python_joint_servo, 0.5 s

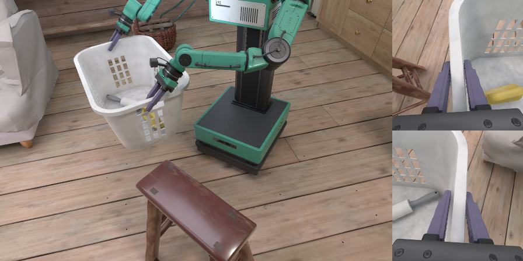R joints 83 133 -124 110 36 -8 -130, 274 -629 625, 65 -34 -68, -48 -88 -2, 23. L joints 51 8 -62 77 -151 55 33, 545 -143 624, 59 -41 -70, -49 -87 10, 22. Torso joints 505. Camera 1066 459 1217, -58 -44 -69, -55 83 -7
right.servo_j([1.455, 2.315, -2.156, 1.919, 0.620, -0.133, -2.261])
right.gripper.move(0.023)
left.servo_j([0.898, 0.142, -1.080, 1.340, -2.627, 0.965, 0.581])
left.gripper.move(0.022)
torso.move(0.505)

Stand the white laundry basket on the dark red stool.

right.servo_j([1.088, 2.311, -1.702, 2.138, 0.740, -0.246, -2.158])
right.gripper.move(0.000)
left.servo_j([1.024, 0.270, -0.966, 1.491, -2.499, 1.164, 0.556])
left.gripper.move(0.000)
